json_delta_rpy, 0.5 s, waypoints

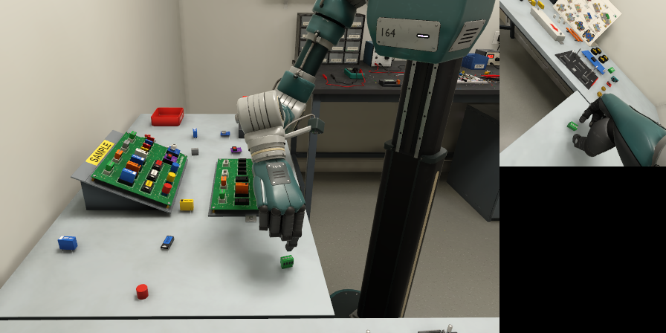R 475 55 58, 0 0 -100, 41 91 0, 13, tips 15 27 124, 16 66 126, 6 43 74, -10 40 66, -21 40 59. Base. Camera 876 419 456, -59 -68 -44, -76 65 1

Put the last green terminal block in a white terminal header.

{"arm": {"position": {"x": 4.5, "y": 12.4, "z": -15.6}, "rotation": {"roll": 0.6, "pitch": -0.2, "yaw": 0.9}, "thumb": {"thumb_x": 0.1, "thumb_y": -0.5, "thumb_z": 0.0}, "index": {"index_x": -0.1, "index_y": -0.2, "index_z": 0.0}, "middle": {"middle_x": -0.1, "middle_y": 0.0, "middle_z": -0.3}, "ring": {"ring_x": 0.0, "ring_y": -0.1, "ring_z": 0.0}, "little": {"little_x": -0.5, "little_y": 0.0, "little_z": -0.7}}, "base": {"forward": -0.1, "left": -0.1, "turn_left": 0.0}}
